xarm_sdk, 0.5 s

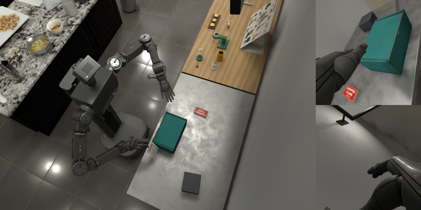R 492 -177 217, 97 24 -8, 4 15 99, 81, tips 12 -14 100, 20 88 105, 5 89 106, -8 34 55, -18 32 50. L 444 208 196, 3 -2 -100, -75 66 -3, 26, tips 47 -87 63, 22 -121 81, 4 -129 86, -15 -121 82, -33 -104 71. Base. Camera 801 -444 1549, -24 36 -90, 91 40 -9
right.set_servo_cartesian([491.8, -176.9, 217.3, 94.3, 7.7, 104.7])
right.set_gripper_position(850)
right.move_thumb(11.9, -13.5, 100.5)
right.move_index(19.6, 88.0, 104.7)
right.move_middle(5.3, 89.5, 105.5)
right.move_ring(-8.4, 33.6, 55.5)
right.move_little(-17.9, 32.3, 49.7)
left.set_servo_cartesian([443.6, 207.8, 195.9, -178.0, 0.4, -131.7])
left.set_gripper_position(270)
left.move_thumb(47.1, -86.9, 62.6)
left.move_index(22.3, -121.2, 80.9)
left.move_middle(3.5, -129.1, 85.8)
left.move_ring(-14.8, -121.3, 82.3)
left.move_little(-33.4, -104.3, 70.5)
base.move(0.0, 0.0, 0.0)

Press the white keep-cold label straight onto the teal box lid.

right.set_servo_cartesian([491.6, -178.7, 252.2, 94.4, 7.8, 104.2])
right.set_gripper_position(655)
right.move_thumb(13.0, 2.6, 104.6)
right.move_index(20.4, 75.2, 105.9)
right.move_middle(5.3, 77.5, 105.5)
right.move_ring(-8.4, 33.7, 55.1)
right.move_little(-17.7, 32.3, 49.7)
left.set_servo_cartesian([460.1, 194.4, 183.3, -176.6, 0.0, -132.8])
left.move_thumb(47.1, -86.9, 62.5)
left.move_index(22.3, -122.4, 79.9)
left.move_middle(4.3, -128.9, 85.9)
left.move_ring(-15.0, -120.6, 82.6)
left.move_little(-33.6, -104.3, 70.7)
base.move(0.0, 0.1, 0.0)
